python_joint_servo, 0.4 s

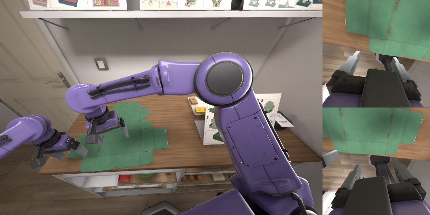R joints 136 -5 61 83 -10 -91 90, 420 87 217, -2 -6 -100, 6 -100 6, 94. L joints 98 71 85 113 -48 -107 64, 458 293 120, -2 -9 -100, -20 -98 9, 94. Torso joints 752. Base. Head -18 43. Camera 129 -25 613, 70 -23 -68, -31 -95 0
right.servo_j([2.376, -0.094, 1.064, 1.442, -0.178, -1.584, 1.572])
right.gripper.move(0.094)
left.servo_j([1.708, 1.236, 1.478, 1.964, -0.843, -1.873, 1.118])
left.gripper.move(0.094)
torso.move(0.752)
base.move(0.000, 0.000, 0.000)
head.move(-0.316, 0.749)

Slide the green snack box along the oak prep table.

right.servo_j([2.004, -0.074, 1.197, 1.244, -0.530, -1.662, 1.776])
left.servo_j([1.709, 1.236, 1.478, 1.964, -0.840, -1.875, 1.119])
